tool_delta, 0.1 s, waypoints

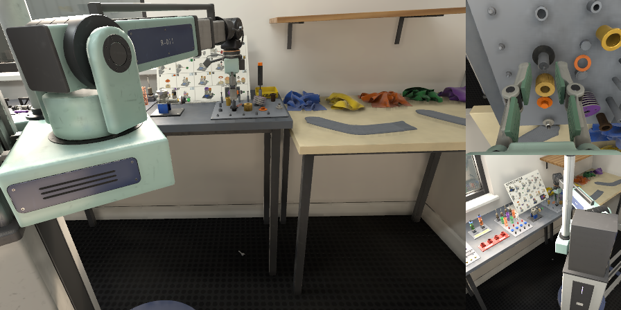R -9 239 1028, 0 100 0, 4 0 100, 28. Base. Camera 1161, -2 44 90, 100 5 0

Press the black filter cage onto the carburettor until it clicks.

R500500510 B500500500
